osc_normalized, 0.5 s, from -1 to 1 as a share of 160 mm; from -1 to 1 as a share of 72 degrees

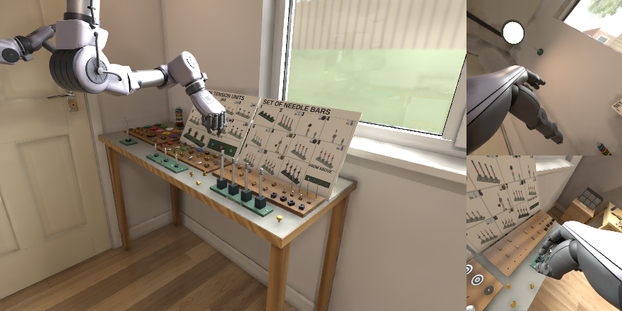R 290 -359 193, 19 12 -98, -15 -98 -15, 7, tips 15 31 125, 22 62 125, 5 44 74, -11 40 67, -27 37 60. L 289 257 455, 92 -15 -37, -34 20 -92, 96, tips 15 12 123, 26 -105 124, 5 -106 125, -16 -106 122, -40 -102 103. Base. Camera -473 -765 434, 86 37 -35, 41 -91 1

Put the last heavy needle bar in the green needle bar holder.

[-0.225, -0.235, -0.142, -0.097, 0.117, -0.034, 0.86, 0.000, 0.000, 0.000, 0.000, 0.000, 0.000, 0.000, 0.000, 0.000, 0.000, 0.000, 0.000, 0.000, 0.000, 0.000, 0.000, 0.000, 0.000, 0.000, 0.000, 0.000, -1.00, 0.000, 0.000, 0.000, 0.000, 0.000, 0.000, 0.000, 0.000, 0.000, 0.000, 0.000, 0.000, 0.000, 0.000, 0.000, 0.000, 0.000, 0.000]
